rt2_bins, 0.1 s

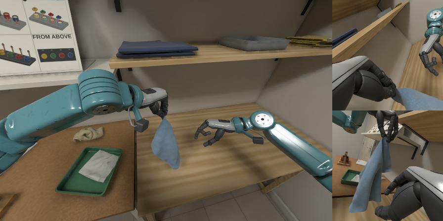R 405 -228 241, -8 57 -82, 65 65 38, 18, tips 15 24 125, 16 70 125, 6 43 75. L 450 -70 382, 22 -26 -94, -62 71 -34, 0, tips 13 -41 125, 21 -51 126, 4 -49 124. Base. Head -12 38. Camera 146 -18 635, 77 -16 -62, -21 -98 0

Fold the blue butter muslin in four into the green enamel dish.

0 128 128 128 128 128 128 208 128 128 128 128 128 128 128 128 128 128 128 128 128 128 128 255 128 128 128 128 128 128 128 128 128 128 128 128 128 128
